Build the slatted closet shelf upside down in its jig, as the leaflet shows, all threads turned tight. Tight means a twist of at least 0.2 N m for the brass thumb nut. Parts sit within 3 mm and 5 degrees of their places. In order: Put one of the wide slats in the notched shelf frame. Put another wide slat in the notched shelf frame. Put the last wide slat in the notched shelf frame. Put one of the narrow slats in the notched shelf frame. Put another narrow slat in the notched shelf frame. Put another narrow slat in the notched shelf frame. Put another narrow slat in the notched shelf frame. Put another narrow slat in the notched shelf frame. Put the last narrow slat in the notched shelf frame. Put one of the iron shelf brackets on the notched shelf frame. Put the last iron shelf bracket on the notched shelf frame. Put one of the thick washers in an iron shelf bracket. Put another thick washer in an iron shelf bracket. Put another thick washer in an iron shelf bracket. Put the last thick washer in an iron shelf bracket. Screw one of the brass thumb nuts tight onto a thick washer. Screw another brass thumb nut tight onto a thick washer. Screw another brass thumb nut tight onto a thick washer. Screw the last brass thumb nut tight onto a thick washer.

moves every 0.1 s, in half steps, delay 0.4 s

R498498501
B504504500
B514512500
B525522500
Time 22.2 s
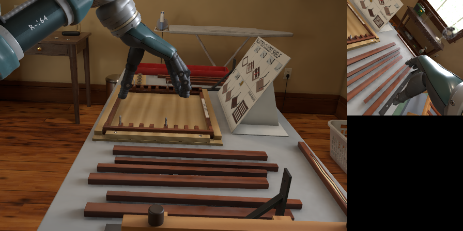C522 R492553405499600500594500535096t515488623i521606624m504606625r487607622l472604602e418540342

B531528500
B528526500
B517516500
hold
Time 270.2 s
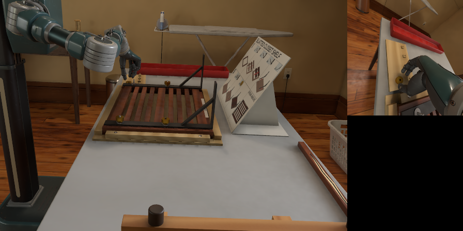C522 R453605616500600500550500587030t515524625i524570625m506569625r490540566l479539560e444559511

R500532500t500503500i500498500m500498500
R500538500t500506500i500495500m500496500
R498530500m500496500
R498518502t500505500i500495500m500496500
Rt500499500i500495500m500496500
Rt500504499i499499500m500499500
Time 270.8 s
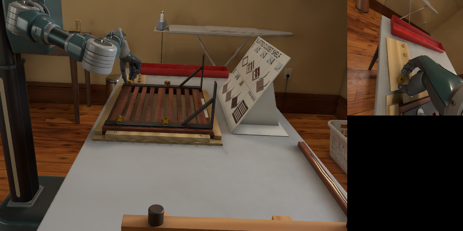C522 R453609616500600500550500587028t515526625i524569625m506568625r490540566l479539560e443560511

Rt501513496i499496498m500496498r500500498l500501498
Rt502521493i499493497m500493497r500500497l501500497
Rt502522492i499491497m499492496r500500497l501500497
Rt502521493m499491496r500500497l501500497
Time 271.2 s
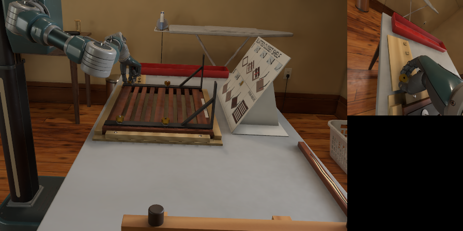C522 R453612616500600500550500587021t515528625i524563626m506564625r490540566l479539560e443563511

R498492502i498491497r500500497
R498476502r500500497l500500498
R501458494500488500500t501516495i499492498m500492497r500500497l500500498
R506442477498468500500t501513496i499494498m500493498l500500498
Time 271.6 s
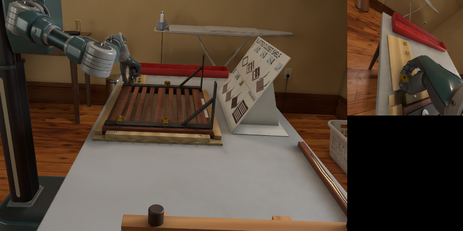C522 R453612616500600500550500587017t515532624i524564625m506564625r490540563l479539556e443563511

R514438460498448500500t501514496i499493498r500501497l500501498
R519442448500434500500l500501498
R521452444502426502500t501516495i499492498m500491497
R522460442502422502500t501519494i499491497m500491496r499501499l500501499
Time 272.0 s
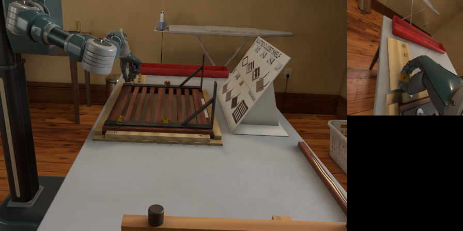C522 R454607615500600500545500589018t515532624i524564625m506564625r491540559l479539554e443560511

R521470446500422500500t501520493m500490496
R519480448500426500500i498491497r499501499l500501499
R514494456500438500500r500502499
R509510469500456502500
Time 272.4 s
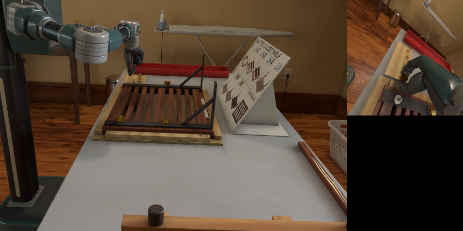C522 R458595602500600500495500600018t515531624i524563625m506564625r490541557l479541552e439549500

R502518484498474500500t502516495i499493498m500491496
Rt502513496i499494499m500493497
hold
R498498502500500500500t501513496
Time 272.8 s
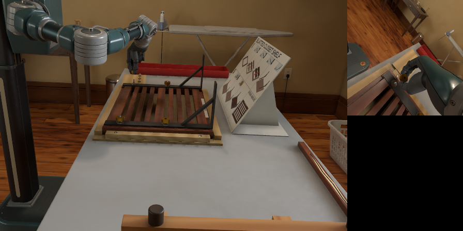C522 R462593593500600501454499589017t515532624i524563625m506564625r490543556l478542551e440551501

hold
R500500502
hold
hold
